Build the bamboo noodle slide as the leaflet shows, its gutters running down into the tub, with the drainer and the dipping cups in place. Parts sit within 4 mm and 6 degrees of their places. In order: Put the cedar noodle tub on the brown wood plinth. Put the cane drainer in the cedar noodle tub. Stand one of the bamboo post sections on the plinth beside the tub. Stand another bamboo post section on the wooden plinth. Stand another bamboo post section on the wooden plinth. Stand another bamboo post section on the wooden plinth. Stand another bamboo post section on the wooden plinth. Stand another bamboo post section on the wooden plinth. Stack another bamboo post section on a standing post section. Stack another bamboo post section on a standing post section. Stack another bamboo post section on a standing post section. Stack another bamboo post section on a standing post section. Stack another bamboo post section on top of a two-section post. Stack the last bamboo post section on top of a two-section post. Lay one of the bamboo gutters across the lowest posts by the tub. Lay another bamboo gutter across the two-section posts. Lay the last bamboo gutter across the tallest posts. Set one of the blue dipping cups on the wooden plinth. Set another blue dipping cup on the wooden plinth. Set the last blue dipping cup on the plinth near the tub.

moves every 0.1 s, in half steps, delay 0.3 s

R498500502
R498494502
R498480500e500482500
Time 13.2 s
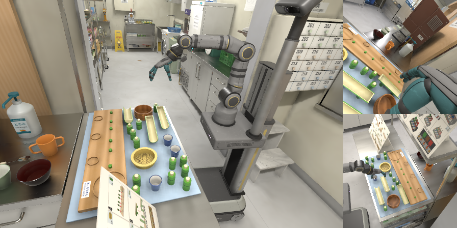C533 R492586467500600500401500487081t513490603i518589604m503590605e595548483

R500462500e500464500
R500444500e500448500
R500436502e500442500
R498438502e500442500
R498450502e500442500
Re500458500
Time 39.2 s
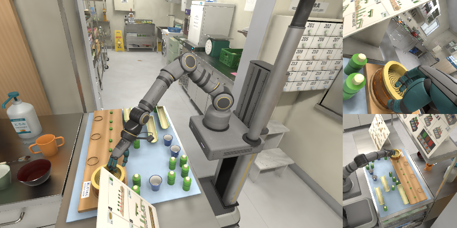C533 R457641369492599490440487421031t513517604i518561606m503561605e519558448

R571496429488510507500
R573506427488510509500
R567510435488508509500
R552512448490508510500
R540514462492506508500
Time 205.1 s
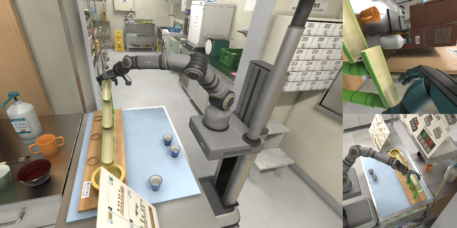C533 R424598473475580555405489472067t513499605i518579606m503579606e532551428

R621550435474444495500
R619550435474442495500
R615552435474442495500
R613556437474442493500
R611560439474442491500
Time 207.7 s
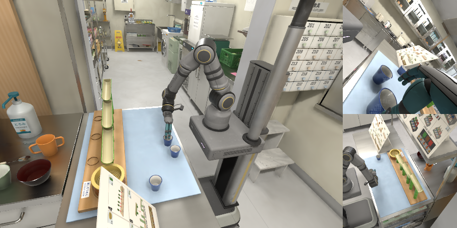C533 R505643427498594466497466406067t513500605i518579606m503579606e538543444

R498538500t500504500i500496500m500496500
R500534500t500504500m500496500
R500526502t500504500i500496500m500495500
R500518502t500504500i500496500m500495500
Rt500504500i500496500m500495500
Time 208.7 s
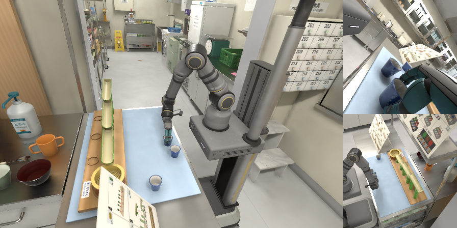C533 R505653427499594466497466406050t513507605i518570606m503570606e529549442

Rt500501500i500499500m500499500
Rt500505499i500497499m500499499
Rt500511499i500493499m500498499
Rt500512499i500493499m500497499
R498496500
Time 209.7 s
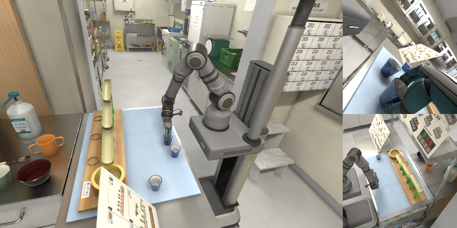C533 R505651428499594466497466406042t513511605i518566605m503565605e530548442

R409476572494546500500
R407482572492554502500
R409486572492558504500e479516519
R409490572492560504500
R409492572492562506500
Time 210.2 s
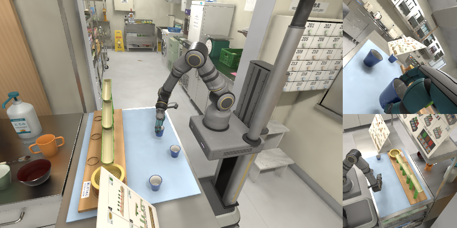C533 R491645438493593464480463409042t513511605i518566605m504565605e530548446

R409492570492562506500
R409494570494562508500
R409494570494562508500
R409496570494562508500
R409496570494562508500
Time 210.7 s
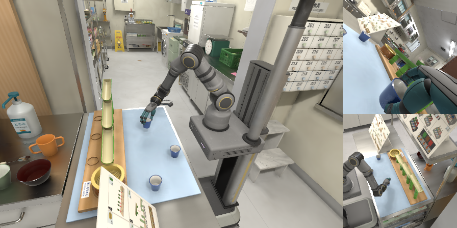C533 R473643452476591465448458426042t513511605i518566605m504565605e526551450

R409498568496562508500
R409498568496560508500
R409500566498560508500
R413502562498558508500
R422504557498554508500
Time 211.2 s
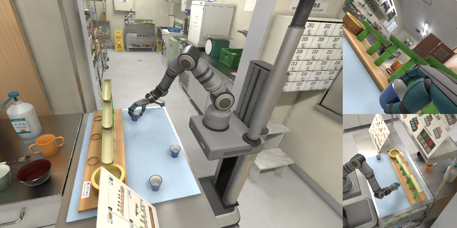C533 R455642465459588475425452454042t513511605i518566605m504565605e524553452

R436506547500546508500
R450508538500536506500
R469506523
R484504511500512502500
Rt502512499i499493499m500496499
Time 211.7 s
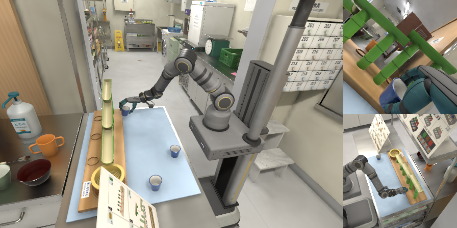C533 R439642477449585490417448483042t513511605i518566605m504565605e520557452

hold
hold
hold
R472502493500500502500
R443506486498500506500e476530491
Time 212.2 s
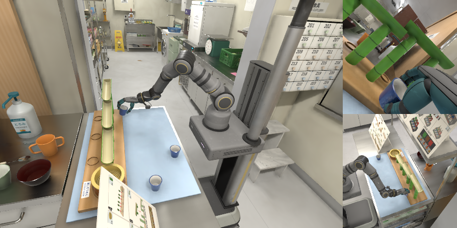C533 R436643480447585493416447490042t514510605i518565605m504564605e519559452

R413508478
R397508474500500508500
R391506471500502508500
R391504471
R399500472
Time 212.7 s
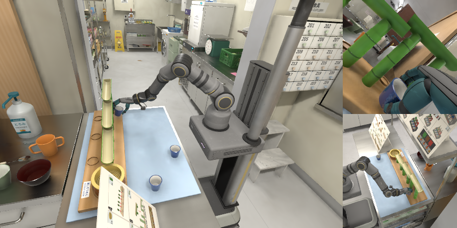C533 R425644477445583493417444490042t514510605i518565605m504564605e515564451

R413498476500500500500t499513498
R433498481500500496500
R450500488500500492500
R466504493500500488500
R476508495502500488500
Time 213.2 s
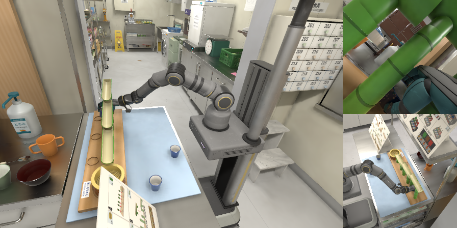C533 R408645472443582493419443490042t514510605i518565605m504564605e510573451

R486512497502500490500
R492514500
R498512500500502496500
R500506500
hold
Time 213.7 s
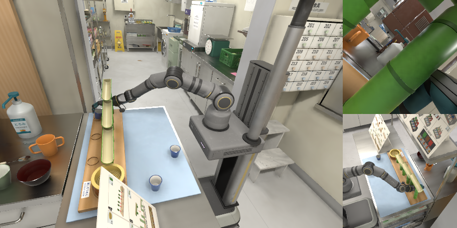C533 R402646471449586493415449490042t513510604i518565605m504564605e508577453

hold
Rt501509500i500495500m500497500
Rt500503500i500498500m500499500
Rt500499500i500501500m500501500
Rt500499500i500501500
Rt500498500i500502500m500502500
Rt500498500i500502500m500502500
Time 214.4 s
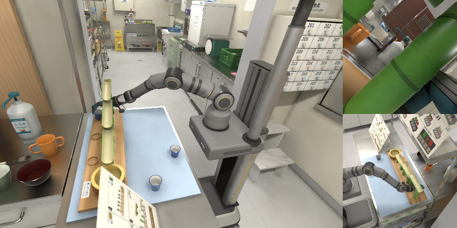C533 R402647471450586494414450491043t513510605i518566605m504565605e508578453

Rt500495500i500506500m500507500
Ri500506500m500508500
hold
hold
Rt500497500i500503500m500503500
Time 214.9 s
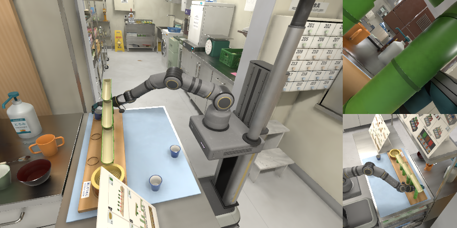C533 R402648471450586494414450491052t513506605i518571605m503570605e508578453

R500494500t500493500i500507500m500507500
R500490502500498502500t500494500m500506500
R500486502500498506500
R502484502500500508500
R504484502500500510500
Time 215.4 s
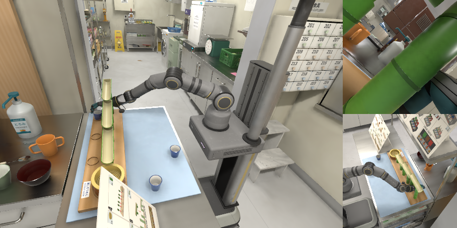C533 R402647471450586494414450491063t513501605i518577606m503577606e508578453

R510486502500500508500
R522490505500500508500
R538494510
R559498514498500504500e514466489
R579498521
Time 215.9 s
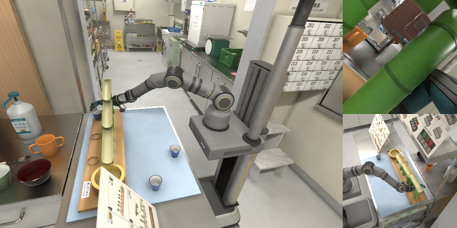C533 R402645471446584493416446490071t512497605i518581605m503581605e508577452

R599494526
R613488531500500498500
R617482531500500496500
R613476529500500494500
R593476524500500492500
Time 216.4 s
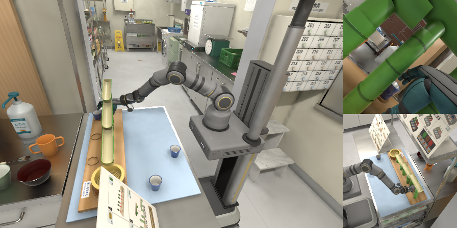C533 R414644474444582493418443491071t512497605i518581605m503581605e512570451

R573478517
R546486512
R524492505
hold
hold
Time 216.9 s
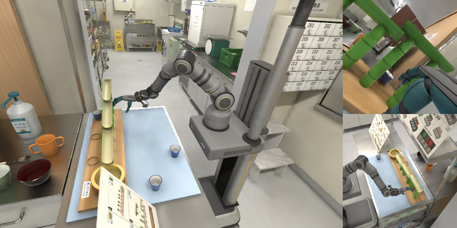C533 R434640479446584494417446491071t512497605i518581605m503581605e520557452

hold
R509492484500498498500t500502500i500498500m500498500
R517484467t500503501m500499500
R531480439500494498500t500501500m500498500
R541484418500492498500t500502500i500499500m500499500e541464468
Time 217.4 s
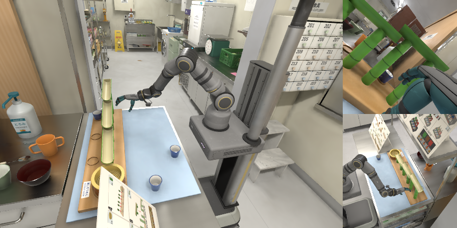C533 R437639480447585493416447491071t512497605i518581605m503581605e521556452

R550490396500484496500t500506501i499496501m500498500e545462466
R557494380500478496500t500499500i499500500m500500499
R561498372500470494500t500499500i500501500m500501500
R563500371502466492500t500497499m500501500
R563502371502464492500
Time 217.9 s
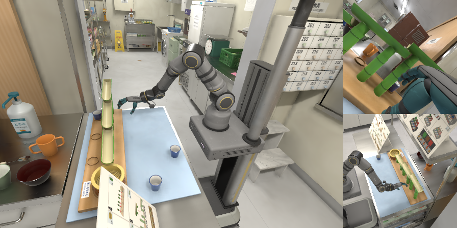C533 R444636466449585491416448486063t513502605i518577606m503579605e527550447

R563502369502464492500
R563504369502464492500
R564504369502464492500
R564504369502462492500
R564506369502462494500
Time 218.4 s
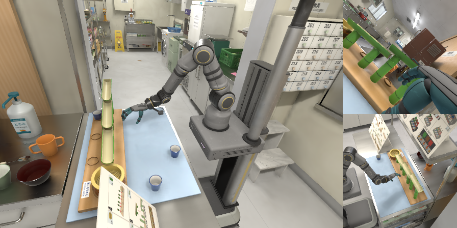C533 R456636440455588482419452467067t513499605i518579606m503580605e537543443

R563506371504464494500
R561508370504464494500
R564508369504464494500
R564508369504464494500
R564508369504464494500
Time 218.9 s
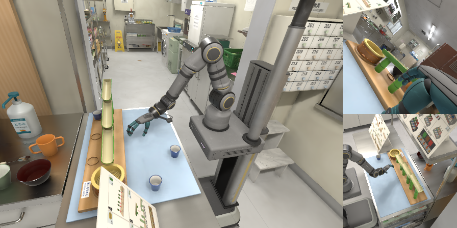C533 R469637414465590474427456447067t513499605i518579606m503580605e543540440

R562508368504464494500e509504464
R562510368504464494500
R561512370506464494500
R559512378506466496500
R555512390504470496500
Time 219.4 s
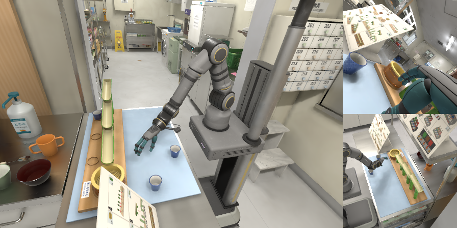C533 R482639386476592470442462428067t513499605i518579606m503580605e546540434

R546512410504474496500
R535512431502480498500
R522510457
R511506478500492500500
hold
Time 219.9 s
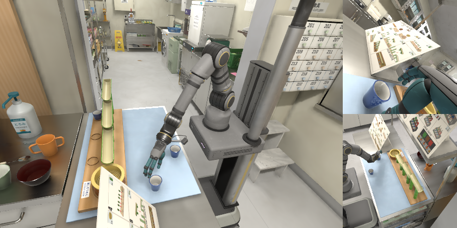C533 R492642366484594469456466417067t513499605i518579606m503580605e546542428

hold
hold
hold
hold
hold
R498498502
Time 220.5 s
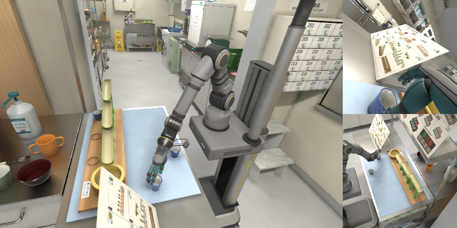C533 R494643362486594469460466415067t513499605i518579606m503580605e545544426

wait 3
R496510500500502500500
R496522500
R496534500
R496540500t500502500i500499500m500497500
R498538502t500505500i500497500m500495500
R498534502m500495500
R500526502t500504500i500497500m500495500
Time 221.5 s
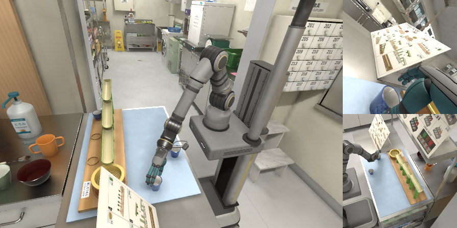C533 R494646362485594469459466415067t513499605i518579606m503579605e544545425

R500518502t500504500i500497500m500495500
Rt500504500i500497500m500495500
Rt500504500i500497500m500495500
Rt500504500i500497500m500495500
Rt500504500i500497500m500495500
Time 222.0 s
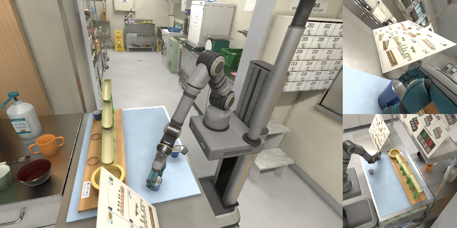C533 R494652362485594469459466415055t513505605i518575606m503572605e540549421

Rt500504500i500497500m500495500
Rt500499500i500496500m500500499
Rt500499500i500496500m500501500
Ri500496500
Rt500501500i500500499
Rt500505500i500498500m500498500
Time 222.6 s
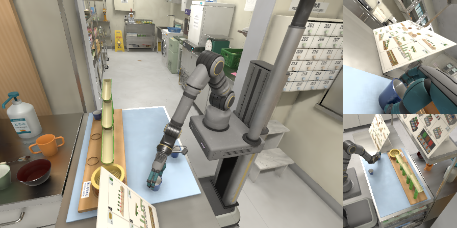C533 R494652362485594469459466415046t513509605i518570606m503566605e540549421

R498498502t500510499i500495499m500497499
R496482506t501512499i500493500m500496499
R489464514500502500500t501510499
R476456539498506502500t501511499i500492500m500495500
R461460568496514502500i499492499
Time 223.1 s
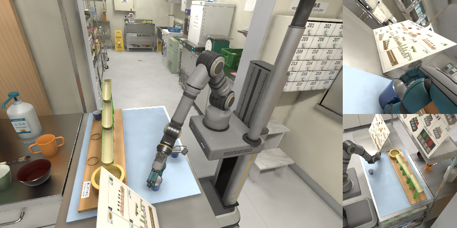C533 R494652362485594469459466415044t513510605i518567605m503566605e540549421

R446468596494524504500t501512499
R435476611490534506500m500497499
R431480619488542509500e499490526
R431486623486546511500e495496520
R431488623488548511500e489500516
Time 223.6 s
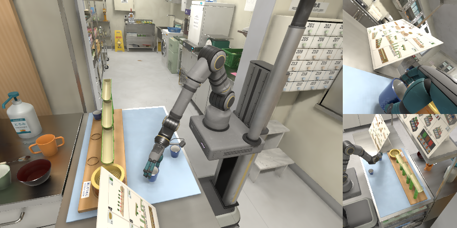C533 R489646370482593469455464418042t513510605i518566605m503564605e542545427

R431492623488548511500e483504513
R431492623489550514500
R431494623489550516500
R431494621491550516500
R431498621491548516500
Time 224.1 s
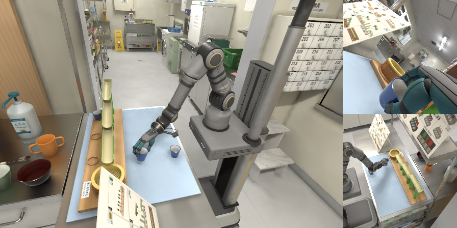C533 R475643393467589468436454438041t513511605i517565605m503564605e541544431

R431498621491548516500
R431500619493548518500
R435500613495546518500
R442502602497542516500
R452506584498534512500
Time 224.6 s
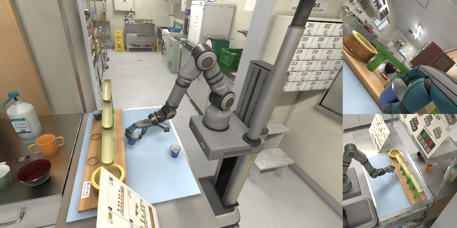C533 R461642417449583476425444465041t513511605i517565605m503564605e535547433

R463508565498528510500t500512498i500493499m500496500
R476506541
R487504521500510504500
hold
hold
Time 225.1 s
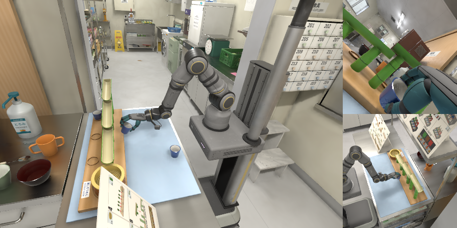C533 R449642437436576490425435488041t513511605i517565605m503564605e527553434

hold
hold
hold
hold
R500500498
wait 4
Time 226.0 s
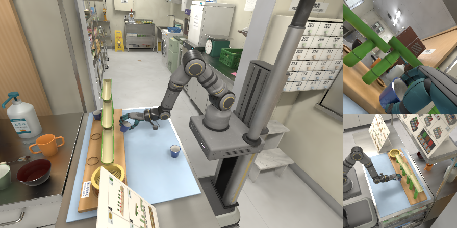C533 R448643439435576492425435490041t512511604i518565605m503564606e526553434

R474504495498494506500
R446510488498488512500
R417512481497488516500
R399510476497492518500e453564486
R393506472497498518500
R391504471497500514500
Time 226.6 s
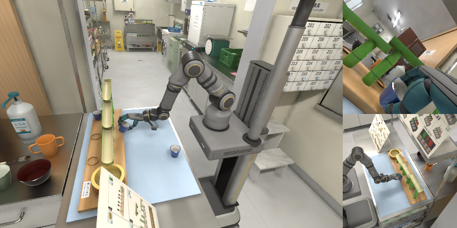C533 R445643438434574490427433489041t512511604i518565605m503564606e524555434

R401500474498500506500
R413498478500500498500
R431496483502500488500
R449498486505500478500
R464500491505500472500
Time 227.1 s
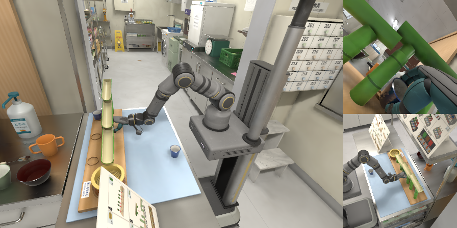C533 R425645433427567486434426487041t512511604i518565605m503564606e516567432

R476504495505500468500
R486508499505500474500
R492512502505502480500
hold
hold
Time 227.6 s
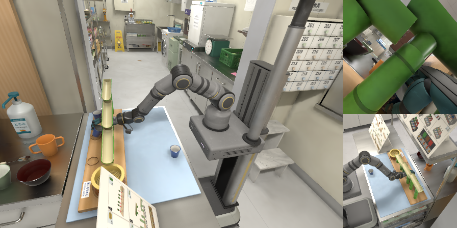C533 R415646430437576488425436486041t512511604i518565605m503564606e515568433

R500504500500500498500
hold
hold
hold
Rt501506500i500496500m500498500
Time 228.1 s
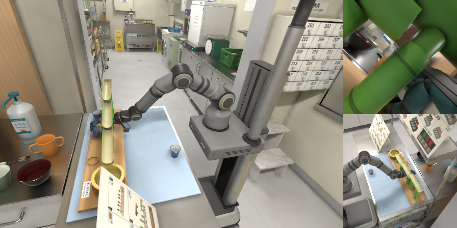C533 R414647430443582490420442485041t512512604i518566605m503564606e515568433

Rt500499500i500499500m500499500
Ri500501500m500501500
Rt500498500i500501500m500502500
Rt500498500i500502500m500502500
Rt500497500i500502500m500503500
Rt500493500i500508500m500509499
Rt501495500i500508500
hold
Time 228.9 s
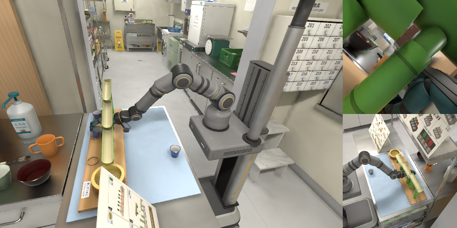C533 R414647430444582490420443485045t512510604i518569605m503566606e515568433

Ri500501500m501502500
R500496502500500502500t500495500i500503500m501504500
R500492502500500506500t500493500i500505500m500506500
R502490500498500512500
R502488500495500516500m500503500
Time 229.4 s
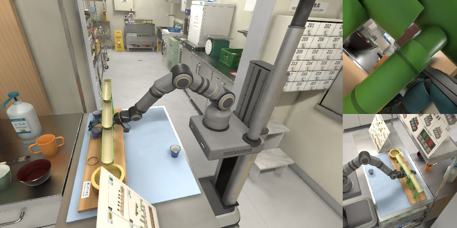C533 R414648430444582490420443485059t513504604i518577605m503575605e515568433

R504490502495500520500i500499500
R506492502495500520500i500499500
R516494505497500520500
R530496509497500518500
R549498514497500514500
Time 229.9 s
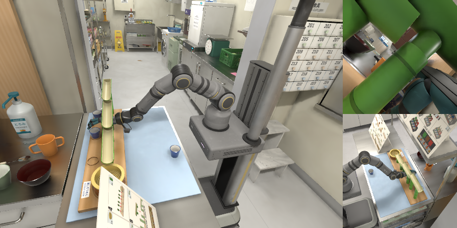C533 R414646430438577488424437486071t513497604i518582605m503581605e515568433

R569500521498500512500
R591498524498500506500
R607492528500500498500
R615484531502500492500
R615478531503500486500e554430508
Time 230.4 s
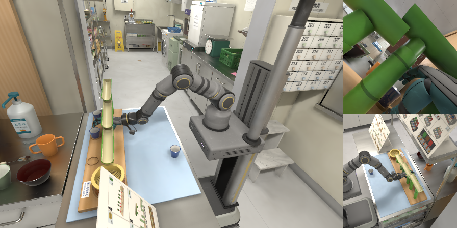C533 R421645432429570487432428487071t513497604i518581605m503581605e515568432

R601476528503500484500e556432510
R583476523503500484500e554440512
R557480516501500486500
R534488509
hold
